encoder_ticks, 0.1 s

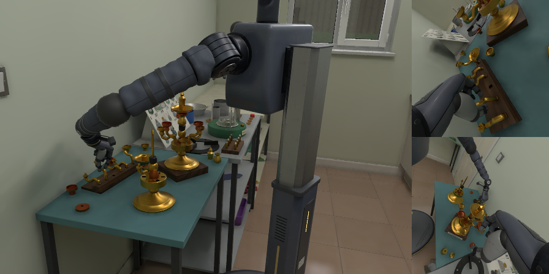R joints 109 73 -99 132 111 -58 -18, 373 -177 412, 0 0 -100, 28 96 0, 25, tips 15 19 124, 15 74 125, 6 44 74, -10 40 66, -21 40 59. L joints 47 51 -70 70 102 -43 -77, 558 316 80, 16 10 -98, -30 95 5, 9, tips 15 -30 124, 15 -64 125, 7 -43 74, -10 -40 66, -21 -39 60. Torso joints 832. Base. Camera -552 1018 656, 60 -73 -33, -76 -65 3
3290,2879,918,3547,3309,1394,1844,25,15,19,124,15,74,125,6,44,74,-10,40,66,-21,40,59,2578,2633,1250,2849,3212,1556,1171,9,15,-30,124,15,-64,125,7,-43,74,-10,-40,66,-21,-39,60,832,0,0,2048

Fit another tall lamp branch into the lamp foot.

3290,2879,918,3547,3309,1394,1844,24,15,19,124,15,74,125,6,43,73,-10,40,66,-21,40,60,2574,2629,1252,2842,3213,1559,1164,9,16,-31,124,15,-64,125,6,-43,74,-10,-40,66,-21,-39,59,832,0,0,2048
